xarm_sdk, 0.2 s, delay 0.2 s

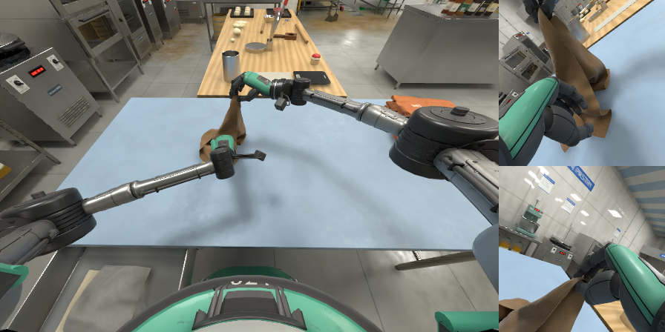R 657 52 1015, 21 70 -68, 36 59 72, 0, tips 16 44 122, 21 56 125, 4 55 124, -12 52 122, -28 54 110. L 532 74 858, 32 4 -95, -94 -14 -32, 24, tips 15 -27 124, 21 -66 125, 4 -66 126, -12 -67 122, -27 -69 110. Base. Head 0 48. Camera 113 0 1333, 61 0 -80, 0 -100 0
right.set_servo_cartesian([656.9, 51.7, 1015.3, 133.3, -7.3, 156.7])
right.set_gripper_position(0)
right.move_thumb(16.1, 44.1, 121.6)
right.move_index(21.5, 56.0, 125.1)
right.move_middle(4.0, 55.0, 123.9)
right.move_ring(-12.2, 52.1, 121.9)
right.move_little(-27.9, 54.0, 109.6)
left.set_servo_cartesian([531.7, 73.5, 857.7, -161.2, -0.7, -81.6])
left.set_gripper_position(216)
left.move_thumb(15.1, -26.9, 124.1)
left.move_index(20.8, -66.4, 125.4)
left.move_middle(4.0, -66.2, 125.7)
left.move_ring(-12.3, -67.1, 121.8)
left.move_little(-27.3, -68.9, 109.6)
base.move(0.0, 0.0, 0.0)
head.move(0.0, 48.0)

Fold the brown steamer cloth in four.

right.set_servo_cartesian([657.1, 51.5, 1015.5, 133.3, -7.3, 156.7])
right.move_thumb(17.2, 53.0, 117.9)
right.move_index(20.4, 48.1, 122.0)
right.move_middle(4.1, 53.5, 123.2)
right.move_little(-27.8, 54.0, 109.6)
left.set_servo_cartesian([534.2, 71.5, 843.5, -160.3, -0.4, -79.0])
left.set_gripper_position(218)
left.move_thumb(15.2, -26.4, 124.1)
left.move_index(20.2, -66.7, 125.3)
left.move_middle(4.0, -66.0, 125.4)
left.move_ring(-12.3, -67.5, 121.8)
left.move_little(-27.3, -69.5, 109.5)
base.move(0.1, 0.0, 0.0)
